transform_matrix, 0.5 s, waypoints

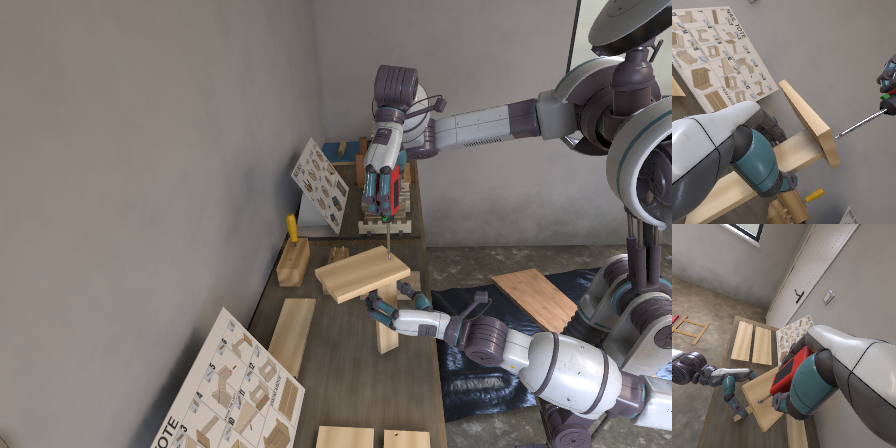R 555 130 1267, -2 0 -100, 40 91 -1, 35, tips 21 29 153, 29 84 154, 6 85 154. L 568 140 1033, 56 -83 9, -83 -56 -5, 48, tips 22 -24 153, 30 -93 155, 7 -92 155. Base. Camera 531 980 1704, 15 -86 -49, -99 -12 -9
right matrix: -0.915 0.404 -0.021 0.555 0.404 0.915 -0.001 0.130 0.019 -0.009 -1.000 1.267; gripper: 0.035; thumb: 0.021 0.029 0.153; index: 0.029 0.084 0.154; middle: 0.006 0.085 0.154
left matrix: -0.089 -0.826 0.557 0.568 0.044 -0.562 -0.826 0.140 0.995 -0.050 0.086 1.033; gripper: 0.048; thumb: 0.022 -0.024 0.153; index: 0.030 -0.093 0.155; middle: 0.007 -0.092 0.155
base: 0.000 0.000 0.000

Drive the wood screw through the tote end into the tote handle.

right matrix: -0.911 0.412 -0.014 0.557 0.412 0.911 -0.008 0.130 0.009 -0.013 -1.000 1.259; gripper: 0.021; thumb: 0.026 0.069 0.139; index: 0.029 0.058 0.145; middle: 0.007 0.071 0.149
left matrix: -0.094 -0.824 0.558 0.569 0.038 -0.563 -0.825 0.140 0.995 -0.056 0.084 1.030; gripper: 0.033; thumb: 0.021 -0.064 0.140; index: 0.030 -0.064 0.147; middle: 0.007 -0.080 0.153
base: -0.001 0.000 0.000
